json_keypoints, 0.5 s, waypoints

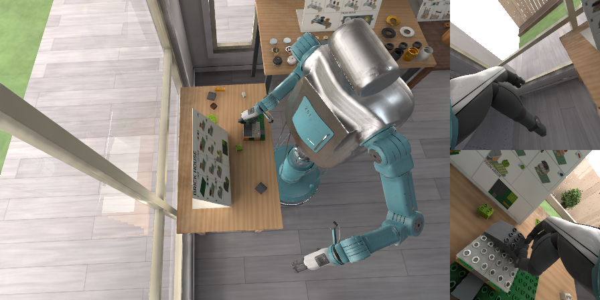R 253 -278 60, 0 0 -100, 91 -42 0, 5, tips 18 33 104, 18 63 105, 6 44 69. L 400 439 281, 0 0 -100, -100 0 0, 96, tips 15 12 123, 21 -106 124, 4 -106 125. Base. Camera 648 279 1332, -15 -34 -93, -89 45 -2
{"right": {"points": [252.4, -277.9, 180.4, 241.6, -272.3, 60.3, 264.2, -282.8, 60.4], "thumb": [17.8, 33.2, 103.8], "index": [18.1, 62.6, 105.1], "middle": [6.3, 43.7, 69.1]}, "left": {"points": [400.3, 438.9, 401.5, 342.0, 439.0, 281.6, 458.0, 438.9, 281.4], "thumb": [15.2, 12.0, 123.1], "index": [21.2, -105.6, 124.2], "middle": [4.1, -106.2, 125.3]}, "base": [0.0, 0.0, 0.000]}

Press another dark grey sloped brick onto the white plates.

{"right": {"points": [260.4, -304.7, 229.0, 236.5, -292.3, 109.0, 284.5, -316.9, 109.0], "thumb": [15.3, 13.5, 109.3], "index": [15.6, 79.9, 110.0], "middle": [6.3, 43.2, 73.8]}, "left": {"points": [400.0, 439.1, 401.8, 341.8, 439.2, 281.9, 457.8, 439.1, 281.7]}, "base": [0.0, -0.1, 0.000]}
